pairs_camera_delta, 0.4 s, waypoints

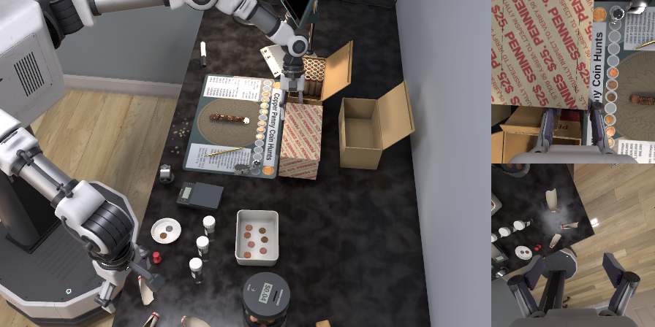R -235 245 1032, -1 63 77, -52 66 -54, 96. L 140 -150 1599, -1 90 43, -99 -6 10, 34. Camera 1204, 1 -63 -77

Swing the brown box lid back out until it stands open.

R: position x=+0 y=+0 z=+0 rotation rx=+0.0 ry=+0.1 rz=-0.1 | L: position x=-1 y=-10 z=-17 rotation rx=-0.6 ry=-0.4 rz=+0.3 grip=-9
